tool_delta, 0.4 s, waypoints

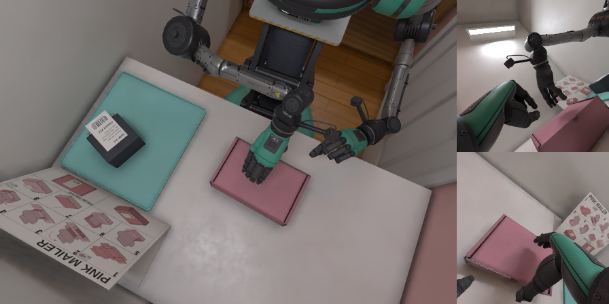R 107 766 199, 2 100 5, -55 5 -83, 96, tips 15 -15 121, 21 109 123, 4 109 124, -12 110 120, -28 107 100. L 229 748 218, -81 43 -39, 39 90 17, 0, tips 15 -38 124, 16 -56 125, 6 -44 74, -10 -40 66, -22 -39 60. Base. Camera 1696, -1 96 29, 100 1 0

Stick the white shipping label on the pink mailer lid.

R500500500500500500498t500501501i497499501m500462491r500470498l501486504 L500500500t500500500i500500500m500500500r500500501l500500500 B500500500
